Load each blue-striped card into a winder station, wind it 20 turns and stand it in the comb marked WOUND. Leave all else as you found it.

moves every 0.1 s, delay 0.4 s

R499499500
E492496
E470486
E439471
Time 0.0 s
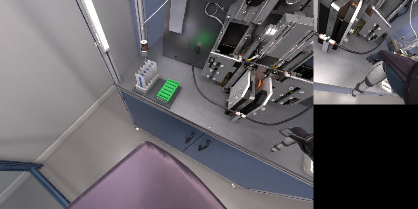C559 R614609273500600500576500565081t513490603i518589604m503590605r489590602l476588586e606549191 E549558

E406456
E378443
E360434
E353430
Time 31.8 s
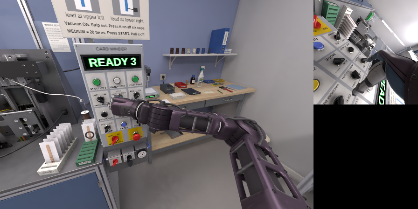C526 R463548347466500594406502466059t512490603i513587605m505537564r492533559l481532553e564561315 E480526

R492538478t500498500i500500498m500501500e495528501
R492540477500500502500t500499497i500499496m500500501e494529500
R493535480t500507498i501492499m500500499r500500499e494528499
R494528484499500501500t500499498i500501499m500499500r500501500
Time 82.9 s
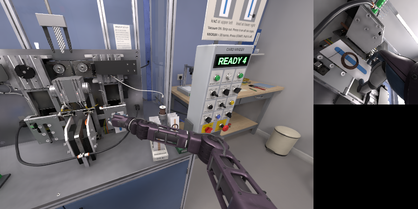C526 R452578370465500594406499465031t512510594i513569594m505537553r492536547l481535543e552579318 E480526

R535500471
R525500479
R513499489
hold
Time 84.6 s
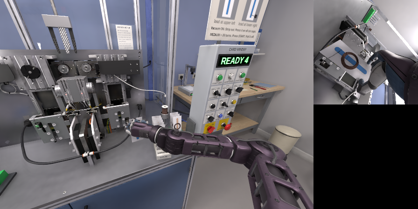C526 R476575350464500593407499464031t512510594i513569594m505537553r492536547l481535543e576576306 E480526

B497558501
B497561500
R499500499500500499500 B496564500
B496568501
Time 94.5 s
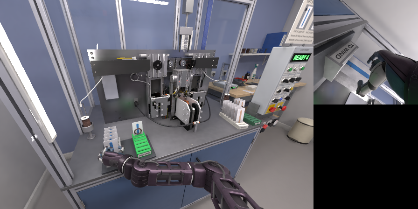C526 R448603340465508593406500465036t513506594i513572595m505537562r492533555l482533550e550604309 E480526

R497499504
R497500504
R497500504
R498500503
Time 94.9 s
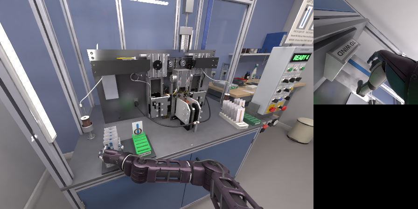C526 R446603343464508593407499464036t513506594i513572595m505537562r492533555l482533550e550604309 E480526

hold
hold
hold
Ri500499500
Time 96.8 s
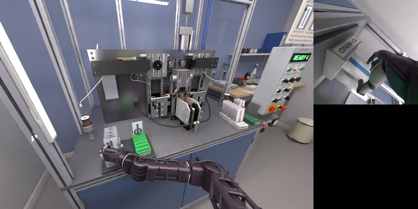C526 R446603345464504593407500464032t513509594i513569595m505537557r492533551l483533546e549605308 E480526

R500467499501500500500r500501498l500501498
R502461498m500501498
R509457497
R516457496501501500500t500505499r499501499l500501499
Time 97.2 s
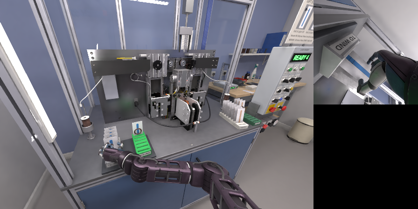C526 R446599344464501593407500464031t513509594i513569594m505537554r492534549l482533544e549603309 E480526

R517463495
R514472496
R507483497500501500500
R502493498
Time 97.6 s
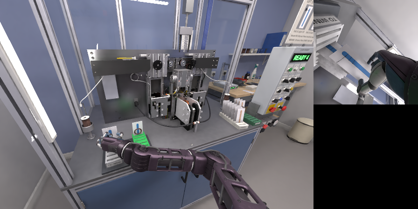C526 R450582343464500593407500464032t513509593i513569593m505538553r492535548l482535543e552592314 E480526

hold
hold
B500499500
B500494500
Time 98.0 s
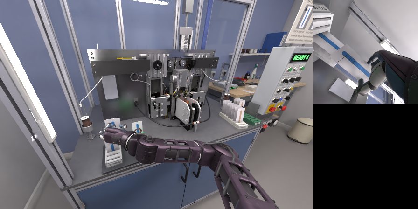C526 R454575342466500594406500466031t513509593i513569593m505538553r491535547l482535542e555587315 E480526

B501488500
B501482500
B501476500
B502470500
B502464500
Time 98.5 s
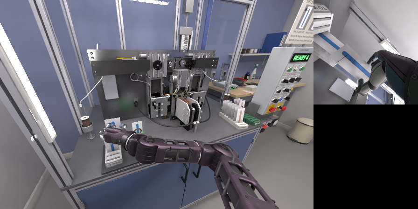C526 R454575343466500594406500466031t513509593i513569593m505538553r491535547l482535542e556587316 E480526

B502460500
B503455500
B503451500
B503446500
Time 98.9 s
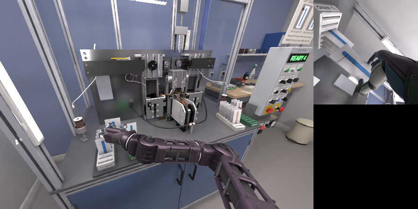C526 R454575343466500594406500466031t513509593i513569593m505538553r491535547l482535542e555587315 E480526

B503443500
B503440500
B503438500
B504435500
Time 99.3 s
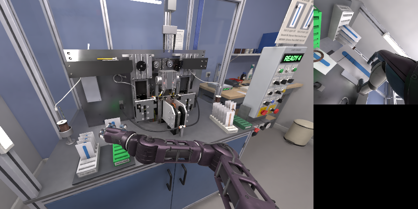C526 R454575343466500594406500466031t513509593i513569593m505538553r491535547l482535542e558587316 E480526

B504435500
B503435500
B503434500
B504436500
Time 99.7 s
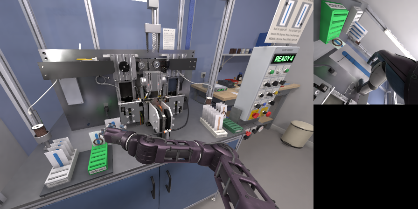C526 R454575343466500594406500466031t513509593i513569593m505538553r491535547l482535542e555587315 E480526

B504436500
B503437500
B503440499
B503443499
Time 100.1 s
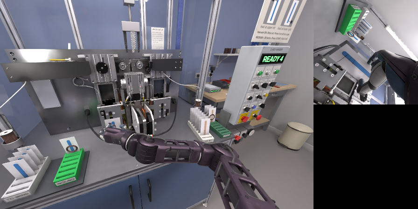C526 R454575342466500594406500466031t513509593i513569593m505538553r491535547l482535542e557587317 E480526

B503447500
B503450500
B503455500
B502459500
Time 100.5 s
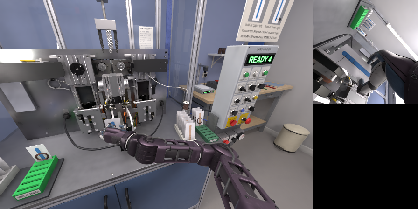C526 R453575342466500594406500466031t513509593i513569593m505538553r491535547l482535542e557587316 E480526

B502465500
B502470500
B501475500
B501481500
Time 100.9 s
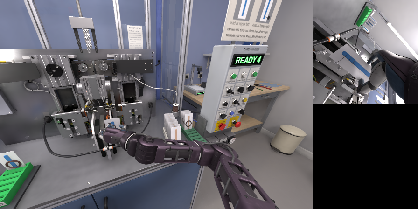C526 R453575342466500594406500466031t513509593i513569593m505538553r491535547l482535542e556587316 E480526

B501488500
B500494500
hold
hold
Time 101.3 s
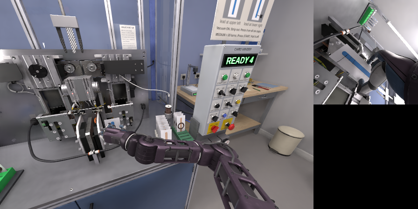C526 R453575342466500594406500466031t513509593i513569593m505538553r491535547l482535542e555587315 E480526

hold
hold
R501500512501500500500
R500501525502500500500
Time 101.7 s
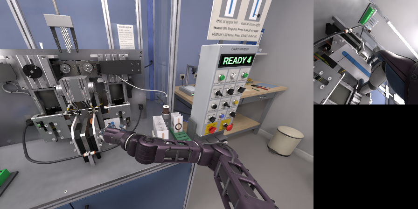C526 R453575342466500594406500466031t513509593i513569593m505538553r491535547l482535542e554587315 E480526

R500504540503500500500
R500508549503500500500
R497516552503500500500
R493524548
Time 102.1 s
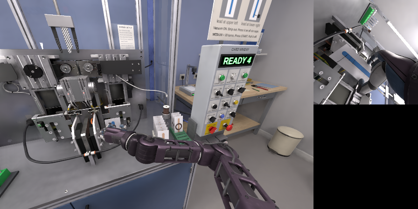C526 R454575346466499594406500466031t513509593i513569593m505538553r491535547l482535542e555587315 E480526

R490530542501500500500
R489530537
R489523530
R489515525
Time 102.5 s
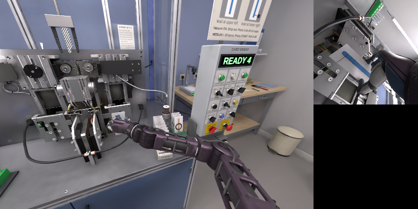C526 R453579365466496594406501466031t513509593i513569593m505538553r491535547l482535542e552588315 E480526

R490507522
R491503520
R494502512
hold
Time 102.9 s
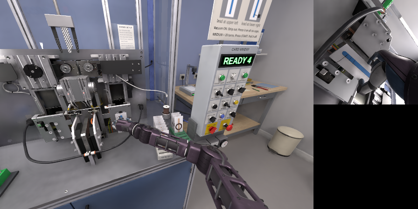C526 R449590379466496594406501466031t513509593i513569593m505538553r491535547l482535542e544592315 E480526

hold
hold
R500499499
hold
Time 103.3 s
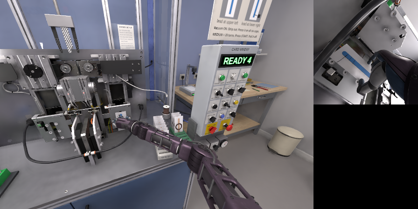C526 R447592386466495594406501466031t513509593i513569593m505538553r491535547l482535542e539591316 E480526

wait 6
R497499504501501500500
R494498510
R493498513501501500500
R494499511
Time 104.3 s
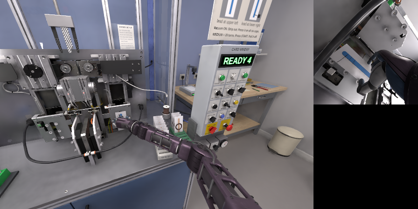C526 R447592386466496594406501466031t513509593i513569593m505538553r491535547l482535542e539591316 E480526

R496499509
R497499507
R497499505
R497500504
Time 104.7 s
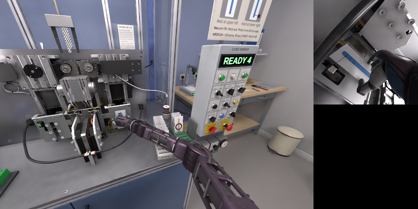C526 R445591391467495594406502467031t513509593i513569593m505538553r491535547l482535542e534590317 E480526

hold
hold
hold
Rt500504499m500500501l500500501
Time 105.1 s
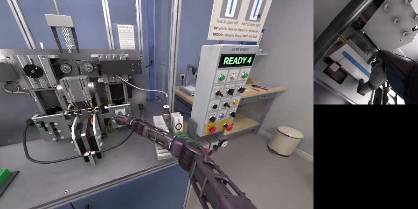C526 R444591394467494594406502467032t513509593i513569593m505538553r491535547l482535542e530588317 E480526

Rt500501502i500499502m500499504r500499503
Rt500497503i500504504m500501506r500499507l501498504
Rt500495504i500506504m500499508l501498506
Rt500494503i500507503m500499506
Rt499493502r500500502
R501500499t499493502i500501500l500500502
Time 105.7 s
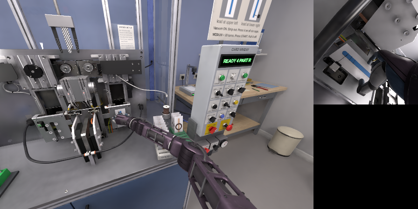C526 R444591394467495594406502467031t513509593i513569594m505537555r491535549l481535543e530588317 E480526

R504500492t499493502i500499500r500500501
R508499484t499494501i500499500
R509496476499499500500t500500499
R512491469498499500500t500503499
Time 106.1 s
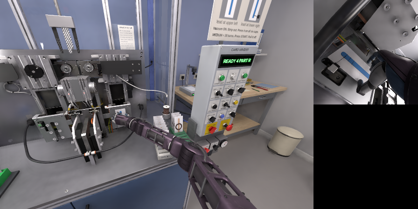C526 R443591394467494594406502467036t513507596i513575597m505536562r491534554l482533549e531589317 E480526

R517486462496499500500
R524478460496499500500
R531470463497499500500
R536465468
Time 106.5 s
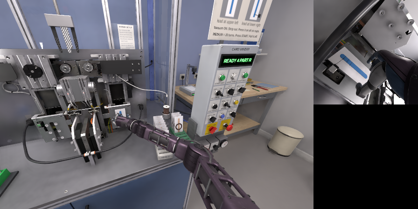C526 R446591388467495594406501467042t512501597i513575597m505536562r491534555l482533550e537590316 E480526

R538464472
R541463476500501500500
R544464479500503500500
R546466483500504500500
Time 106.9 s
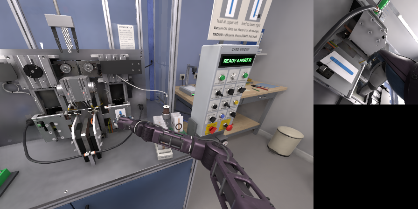C526 R457582372466500594406500466039t512504596i513575597m505536562r491534555l482533550e558583315 E480526

R549467486500505500500
R550468488500506500500
R551469489500506500500
R551469489501506500500
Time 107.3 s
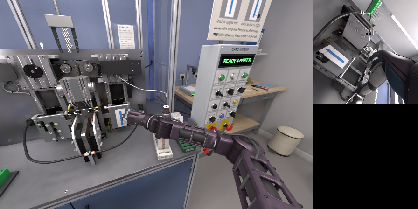C526 R474568364468500595405500468039t512504596i513575597m505536562r491534555l482533550e575573310 E480526

R551469490501506500500
R550469490500506500500
R549469490500506500500
R550469489500507500500
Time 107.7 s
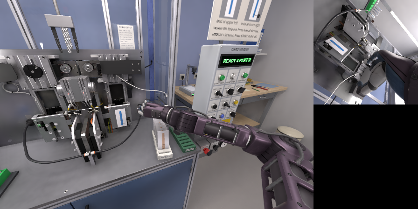C526 R494556359476500597403500476039t512504596i513575597m505536562r491534555l482533550e590564298 E480526

R550470489500507500500
R549471490500506500500
R550472492500506500500
R551476495500506500500
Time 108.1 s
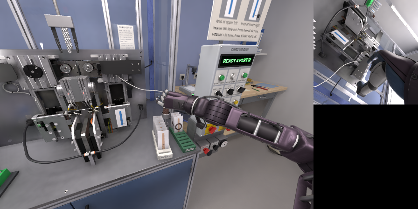C526 R515543355484500599401500484039t512504596i513575597m505536562r491534555l482533550e601560284 E480526

R551481498500507500500
R552485502500507500500
R552489505500507500500e506506484
R554494509500508500500e505507487
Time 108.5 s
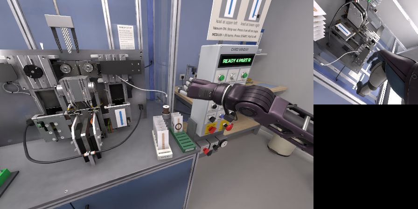C526 R536532352493500600400500493039t512504596i513575597m505536562r491534555l482533550e607562272 E480526

R554499512500508499500e503506489
R554502515500508499500e502504491
R555504516500509500500e500504494
R555504517500509500500
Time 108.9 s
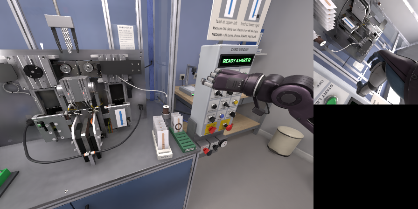C526 R558527353502500600400499502039t512504596i513575597m505536562r491534555l482533550e609564265 E480526

R555504517500509500500
R555504517500509500500
R555504517500509500500
R550504517500508500500
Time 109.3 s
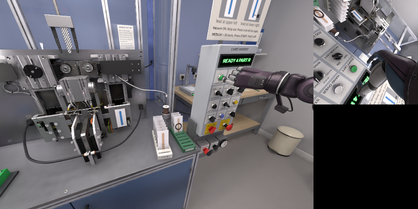C526 R580528359513500599401500513039t512504596i513575597m505536562r491534555l482533550e610565262 E480526

R543503519500507500500
R531502523
R520501528500503500500
R510500527
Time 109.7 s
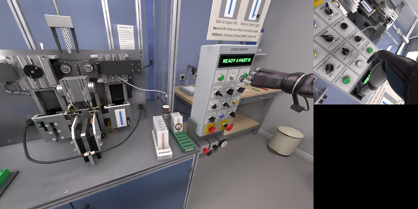C526 R603529366524500597403500524039t512504596i513574597m505536562r491534555l482533550e609564265 E480526

R502500521
R498499515
R496499511
R496499508
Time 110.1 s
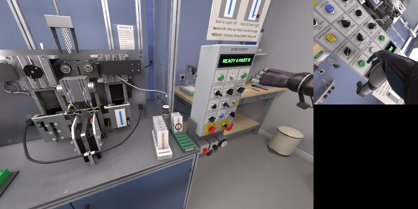C526 R616530375529500596404499529039t512504596i513574597m505536562r491534555l482533550e606561274 E480526

R496499504
hold
hold
R500500491t501502500i500499500
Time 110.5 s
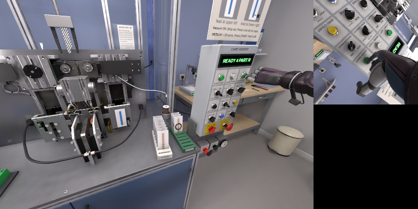C526 R616530381529500596404499529038t512504596i513574597m505536562r491534555l482533550e603559279 E480526

R501500481t501511500i501490499m500500499r500500499l500500499
R495499469t501520498i502481496m500500497r500500497l500500498
R483498464500499500500t502524495i503477493l501500498
R465497467500496500500t500492498i499509499m500500502r500499501l500500501
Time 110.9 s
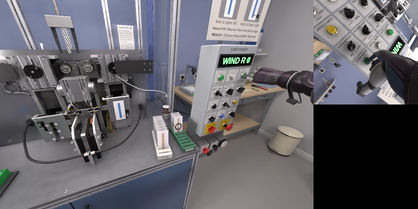C526 R616530382529500596404499529038t512504596i513573597m505536562r491534555l482533550e604559278 E480526

R451496475500493500500t499484499m500500503r500500502
R443495481499492500500
R441495483499491500500r500500501
R440495483500491499500
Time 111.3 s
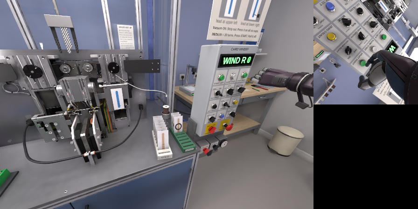C526 R612530370529500596404499529007t514525594i515553592m505536560r491534553l482533548e609564266 E480526

R440495482500491500500
R440495483500491500500
R440495483500491500500
R441498485500491500500
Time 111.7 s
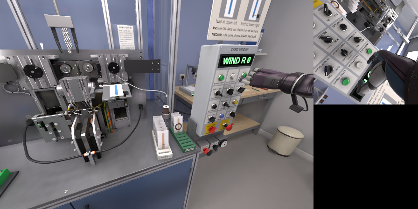C526 R591528362519500598402500519035t513507594i513572595m505536563r491534555l482533550e610564261 E480526

R442500487500491500500
R442505489500491500500
R442509491500492500500
R443515495500493500500
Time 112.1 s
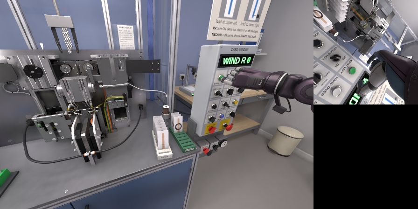C526 R567527355508500600400500508035t513506594i513572595m505536563r492534555l482533550e610563263 E480526

R445519498500493500500
R446524500500493500500
R446527502500493500500
R446530503500493500500
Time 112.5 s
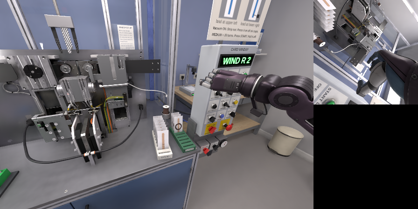C526 R544529351497500600400500497035t513506594i513572595m505536563r492534555l482533550e608561270 E480526

R446531504500493500500
R447531504500494500500
R447530504500494499500
R448530504500494499500
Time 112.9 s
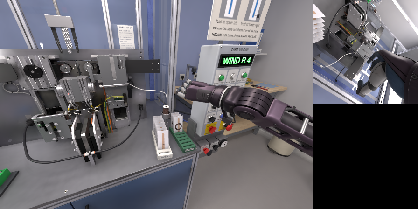C526 R523539351488500599401500488035t513506594i513572595m505536563r492534555l482533550e603561281 E480526

R447531504500494500500
R448530504500494500500e468504531
R448530503500494500500e467505528
R450528503501494500500e463512526
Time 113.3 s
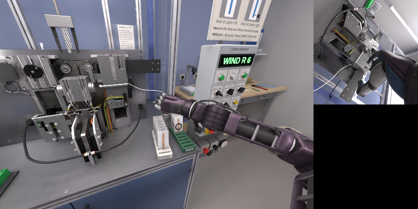C526 R502551353480500598402500480035t513506594i513572595m505536563r492534555l482533550e592565296 E480526

R451529503500494500500e463522523
R461523503500495500500
R472515501500497500500
R485508499500498500500
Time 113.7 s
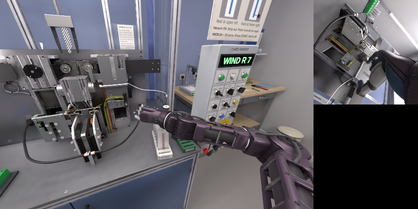C526 R481564355472500596404500472035t513506594i513572595m505536563r492534555l482533550e578570308 E480526

hold
hold
hold
hold
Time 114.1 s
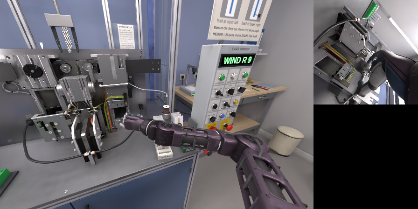C526 R467572356466500594406500466035t513506594i513572595m505536563r492534555l482533550e568575313 E480526

hold
hold
hold
hold
